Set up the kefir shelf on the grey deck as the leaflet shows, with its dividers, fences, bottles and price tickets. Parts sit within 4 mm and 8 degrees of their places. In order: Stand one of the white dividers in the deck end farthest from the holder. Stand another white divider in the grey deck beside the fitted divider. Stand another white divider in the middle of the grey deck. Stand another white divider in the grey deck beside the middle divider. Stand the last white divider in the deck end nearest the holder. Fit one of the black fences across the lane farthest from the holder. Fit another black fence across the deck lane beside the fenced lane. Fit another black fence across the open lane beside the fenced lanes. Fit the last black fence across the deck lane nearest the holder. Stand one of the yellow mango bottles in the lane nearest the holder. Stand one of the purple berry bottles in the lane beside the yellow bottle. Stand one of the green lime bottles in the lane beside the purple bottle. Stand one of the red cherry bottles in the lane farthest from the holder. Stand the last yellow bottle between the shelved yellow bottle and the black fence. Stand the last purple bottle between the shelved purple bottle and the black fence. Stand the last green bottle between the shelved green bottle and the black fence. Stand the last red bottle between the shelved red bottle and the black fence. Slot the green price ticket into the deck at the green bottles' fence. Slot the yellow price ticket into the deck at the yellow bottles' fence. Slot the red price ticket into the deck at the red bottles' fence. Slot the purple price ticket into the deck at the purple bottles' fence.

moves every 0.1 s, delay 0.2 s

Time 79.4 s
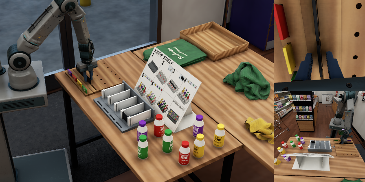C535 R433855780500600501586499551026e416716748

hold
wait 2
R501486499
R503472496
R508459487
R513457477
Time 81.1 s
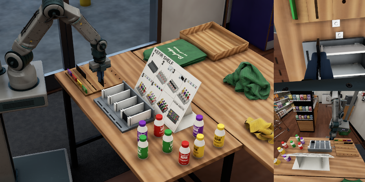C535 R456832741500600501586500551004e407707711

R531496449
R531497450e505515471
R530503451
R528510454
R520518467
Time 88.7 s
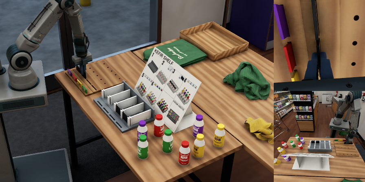C535 R425852795501600500586499551004e412716759

R522467465
R526478457
R529488452
R530493450
R531495450
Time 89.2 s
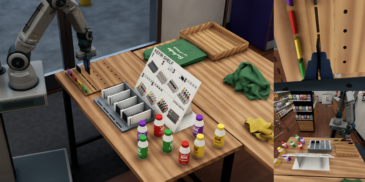C535 R434836779500600500586500551004e407706739

R531495451
R530496451
R530496450
R530496450
R530495450
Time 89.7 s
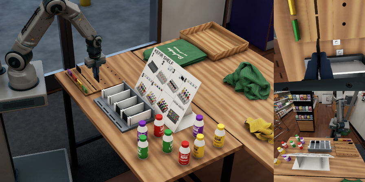C535 R449833753500600500586500551004e407705721

R530496451
R530497451
R530502452
R528507455
R521514466
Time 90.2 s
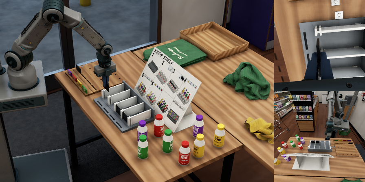C535 R464832728500600500586500551004e408709705

R512517479
R505512492
hold
R500500500
hold
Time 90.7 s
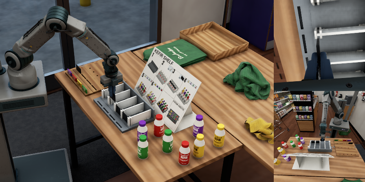C535 R471837715500600500586500551004e413716697

hold
R500501501
R500503501
R500506500
R500508500
R500506500
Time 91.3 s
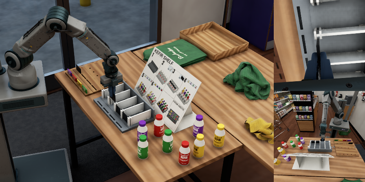C535 R471838715500600500586500551004e413716697

hold
hold
hold
R500509500
R500518500
R500525501
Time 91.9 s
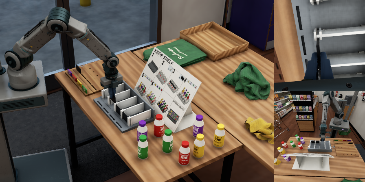C535 R471840715500600500586500551004e414717697

R500524500
R499519500
R499513500
hold
R500502500
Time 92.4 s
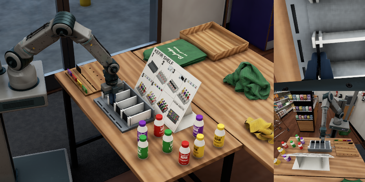C535 R471851715500600500586500551004e420723697

hold
hold
R500501500500500500516
hold
hold
hold
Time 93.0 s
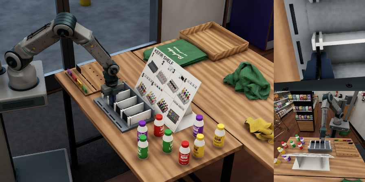C535 R471852715500600500586500551019e421724698

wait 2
R499488501
R497475505
R491466516
R483467527
R477477539
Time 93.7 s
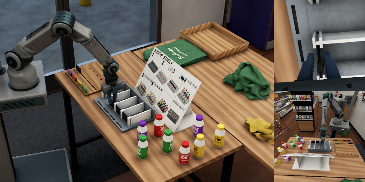C535 R471848716500600500586500551020e418721698

R473489544
R471499548
R471502547500500500503
R471503547
R471504547
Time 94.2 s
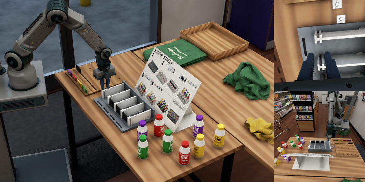C535 R459838735500600500586500551020e412711709

R471504547
R471504547
R471504548
R471504548
R471504547
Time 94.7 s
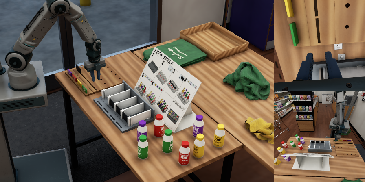C535 R445840760501600500586499551023e411708727

R471504547
R472504547e497505531
R472505547500500501503e497507532
R471506547e496508534
R471508547
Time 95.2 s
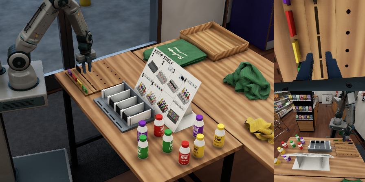C535 R431842784501600500586499551023e409708745

R474515543
R477522537
R485526525
R492524514
R497515504
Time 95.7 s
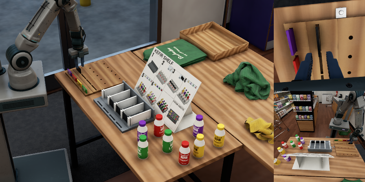C535 R417849807500600499586500551026e407715764

hold
hold
hold
R501500499500500499474
hold
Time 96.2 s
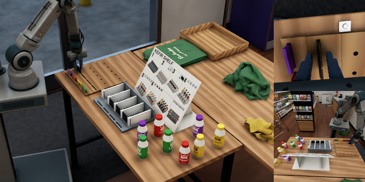C535 R415855811500600500586500551026e408719770

hold
hold
hold
hold
R500487499
R502473497
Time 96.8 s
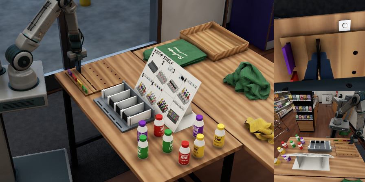C535 R416855810501600500586499551004e407719771

R507460489
R512457479
R520464468
R525476459500500501500
R528488453
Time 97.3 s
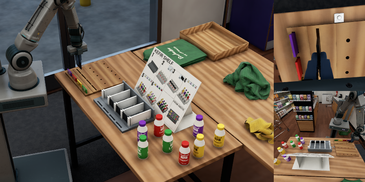C535 R418841806501600500586499551004e404710759

R530495451
R530498451
R530499451
R530500450
R530500450
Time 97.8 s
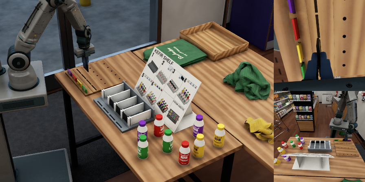C535 R432834783500600500586500551004e405705739

R530500451
R530499451
R530499451
R530500451
R530502452
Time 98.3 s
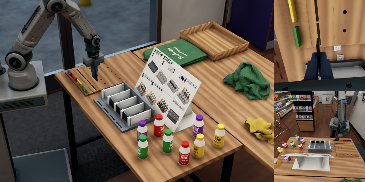C535 R446834757500600500586500551004e407705723

R528504454
R522507464
R514510476
R507507488
R503503496
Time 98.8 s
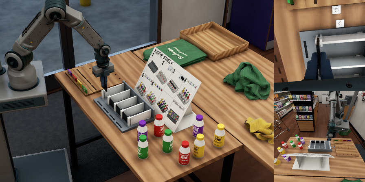C535 R460836734500600500586500551004e410710709

hold
R500500501
hold
hold
R500501500
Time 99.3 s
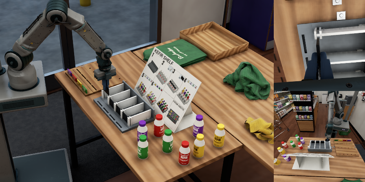C535 R462838731500600500586500551004e412711707

R500503500
R500506501
R500508501
R500506500
hold
hold
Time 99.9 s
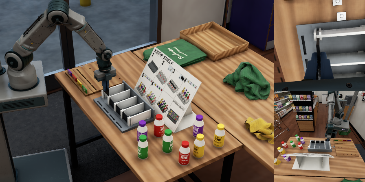C535 R462840731500600500586500551004e413712708

hold
R500509500
R500518500
R500524500
R500524500
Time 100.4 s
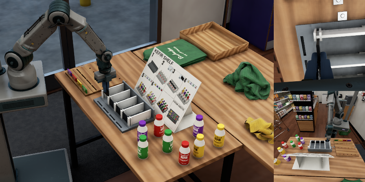C535 R462843731500600500586500551004e414713708

R499519500
R500513501
R500506500
hold
hold
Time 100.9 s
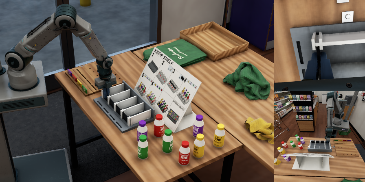C535 R462852731500600500586500551004e420719710

R500501500500500500516
hold
hold
hold
hold
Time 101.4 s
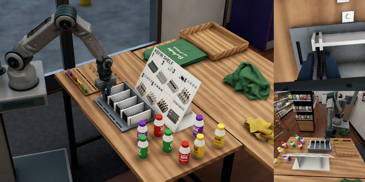C535 R462853731500600500586500550020e421720710

hold
R500489500
R500477500
R500463499
R500455499
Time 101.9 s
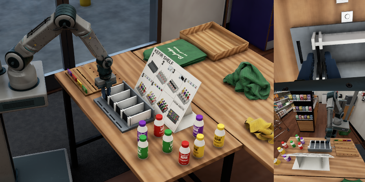C535 R462850731500600500586500551020e420719709

R500451500
R500453500
R500462500
R501473500
R501486500
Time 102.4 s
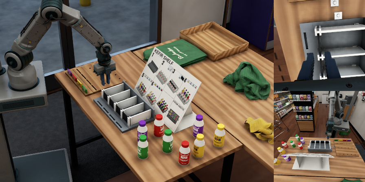C535 R462827731501600500586500551020e406707707

hold
hold
hold
hold
B500500496
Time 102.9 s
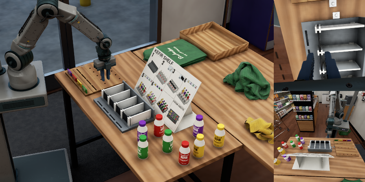C535 R462822731500600500586500550020e402704707

B499500489
B498500479
B497500470
R499500499 B496500462
B495500455
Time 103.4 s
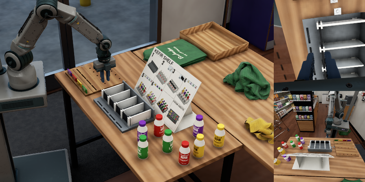C535 R462822726500600500588500547020e401704706

B494500448
B494500442
R500500499 B493500436
B493500430
B492501424
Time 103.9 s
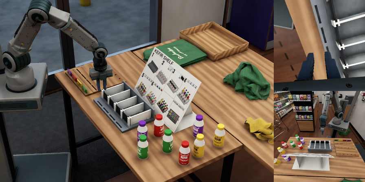C535 R458822704500600500595500531020e395704695

B492501419
B491501416
B491501414
B490501411
B491501410
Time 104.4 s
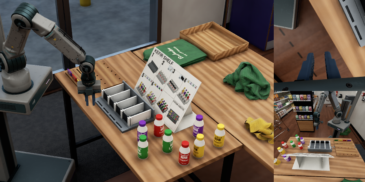C535 R444822672500600500600500504020e381704681

B491501409
B491501410
B490501412
B491501414
B491501417
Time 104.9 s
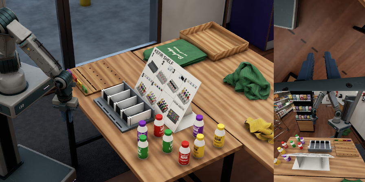C535 R418822641500600500596500473020e361704669

B492501420
B492501425
B493501430
B493501436
B494501443
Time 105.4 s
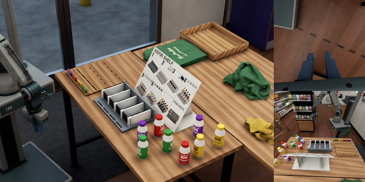C535 R387822621500600500585500447020e340704664

B495501450
B496500457
R501500500 B496500465
B497500473
B498500481
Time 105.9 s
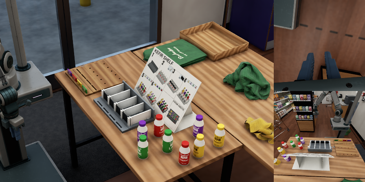C535 R364822613500600500574500432020e325704664

R501500500 B499500489
B502500496
B509500500
B520500500
B532500500
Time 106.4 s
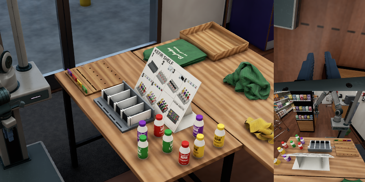C535 R359822612500600500570500429020e321704664

B543500499
B552500498
B559500498
B565500498
B569500499
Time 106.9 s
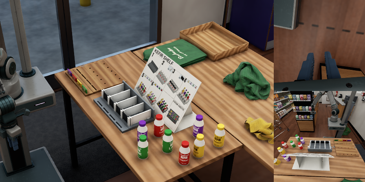C535 R368822595500600500571500429020e329704649

B571500499
B572500500
B570500500
B566500500
B560500500
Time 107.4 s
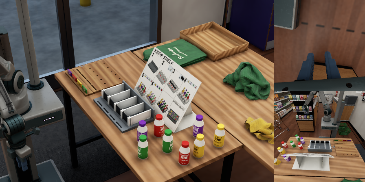C535 R385822563500600500570500429020e346704619

B553500500
B545500500
R500499501 B535500500
B523500500
B511500500
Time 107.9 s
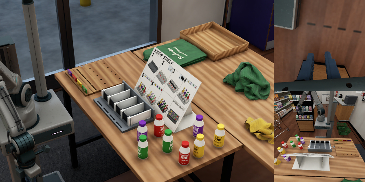C535 R398822538500600500570500429020e360704593

B503500503
B501500510
B503500520
B506500530
R501500500500499500500 B507500537
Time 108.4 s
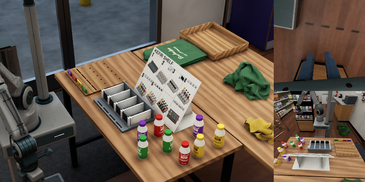C535 R402822535500600500571500430020e363704587

R501500500 B508500544
B510501551
B512501559
R501501500 B513501565
B513501569
